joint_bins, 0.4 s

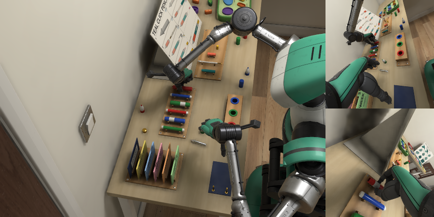R joints 131 25 -130 82 97 -98 134, 577 -235 31, -14 0 -99, 0 -100 0, 4, tips 15 34 124, 16 61 125, 6 44 68, -10 40 60, -21 40 54. L joints 91 65 -56 139 92 -72 14, 389 86 137, 0 0 -100, -49 87 0, 96, tips 15 12 123, 21 -106 124, 4 -106 125, -13 -107 122, -28 -104 102. Torso joints 128. Base. Camera 352 859 1298, 18 -60 -78, -98 -21 -6

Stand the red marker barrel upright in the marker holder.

132 130 130 130 128 125 125 0 128 128 128 128 128 128 128 128 126 128 129 127 128 129 126 128 128 128 128 128 128 128 255 128 128 128 128 128 128 128 128 128 128 128 128 128 128 128 128 128 128 128
